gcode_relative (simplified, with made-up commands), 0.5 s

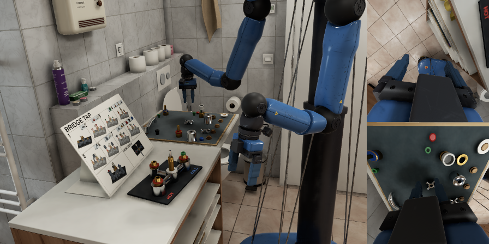R 208 -656 1002, 0 0 -100, -81 58 0, 34. L 464 215 1027, 20 0 -98, 0 -100 0, 94. Base. Camera 1003 980 1564, -39 -85 -36, -90 44 -7

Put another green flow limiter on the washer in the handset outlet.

T1 G91 G1 X-47.9 Y-44.2 Z-19.8 A0.0 B-0.1 C-14.0 S33.6
